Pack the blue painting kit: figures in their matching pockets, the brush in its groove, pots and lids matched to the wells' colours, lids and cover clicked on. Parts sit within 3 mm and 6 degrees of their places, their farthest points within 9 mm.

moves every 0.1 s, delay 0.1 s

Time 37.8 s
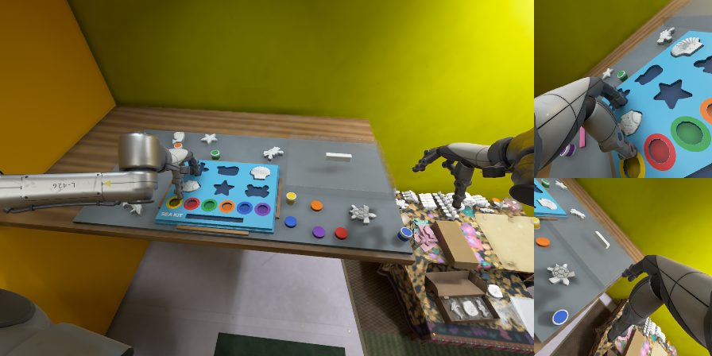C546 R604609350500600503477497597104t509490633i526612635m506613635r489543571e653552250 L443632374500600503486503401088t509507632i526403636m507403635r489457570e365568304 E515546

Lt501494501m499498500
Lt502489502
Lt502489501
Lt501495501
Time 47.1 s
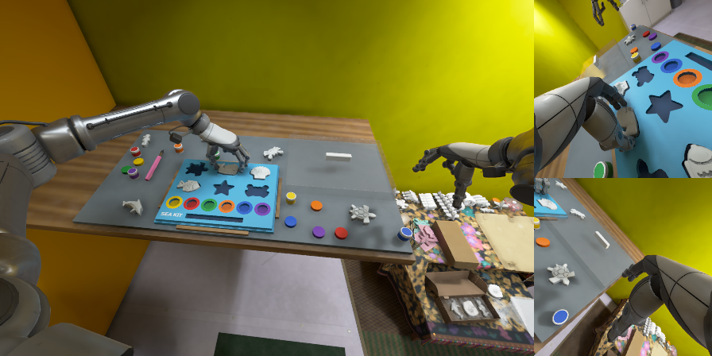C546 R604608350500600503477497597104t509490633i526612635m506613635r489543571e653552250 L471631390502600500400502502069t512491634i525406636m507406635r489455563e390571331 E515546

Lt499507500r500502507
Lt499506500i500501500
L499502501r500500503
L499500501
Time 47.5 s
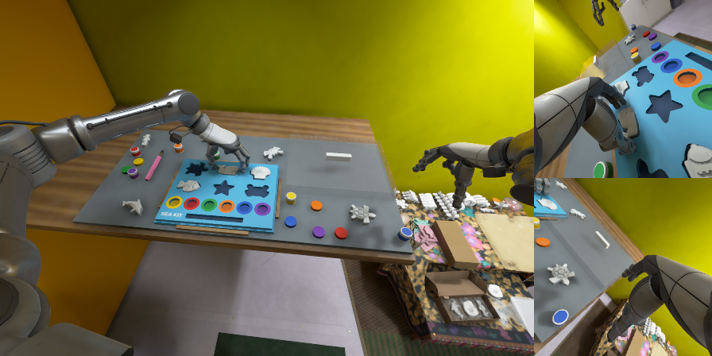C546 R604608350500600503477497597104t509490633i526612635m506613635r489543571e653552250 L471631390502600500400502502075t511497634i525406636m507405635r489457570e390571331 E515546

L499497502500499500500t500501500r500500501
L498490504500497500500t501497500
L497484508500493500500t501495500
L493484515500484500500e486481493
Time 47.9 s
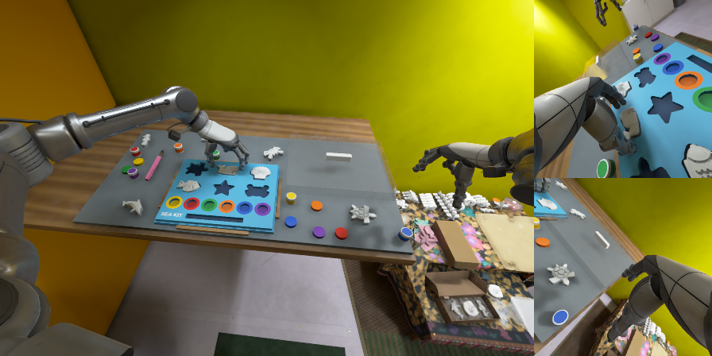C546 R604608350500600503477497597104t509490633i526612635m506613635r489543571e653552249 L470627391502600500400502497074t511495634i525406636m507405635r489457571e389569330 E515546

L489488523500474501500
L486492528500469501500
L486494528500468500500
L485494529500467500500
